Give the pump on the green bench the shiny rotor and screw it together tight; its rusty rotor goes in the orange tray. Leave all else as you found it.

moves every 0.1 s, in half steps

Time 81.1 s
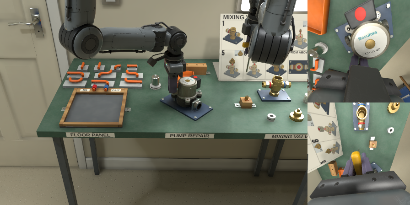C535 R595630519500600500516500401021e575581432 L518660500500600500519500402008e450582446

L500496500
L500496500
L501486498
L499472497
L491468488
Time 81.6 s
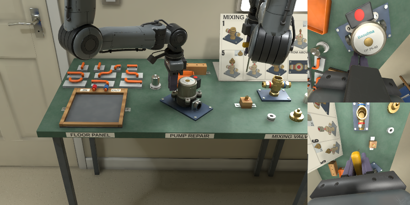C535 R595630519500600500516500401021e575581432 L518656499500600500519500402008e450582444

L480476473
L472490460
L465502451
L466518454
L473540462
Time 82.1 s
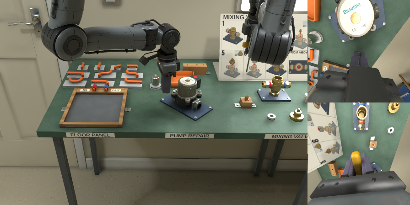C535 R595630519500600500516500401021e575581432 L511654489499600500519500402008e440579438

L485558478
L495568493
L499564497
L503550499
L500536500
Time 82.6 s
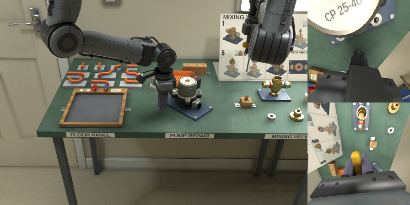C535 R595630519500600500516500401021e575581432 L509671486499600500519500402008e438580443

L499524502
L500516500
hold
hold
L500502500500500500510
L500502500500500500508
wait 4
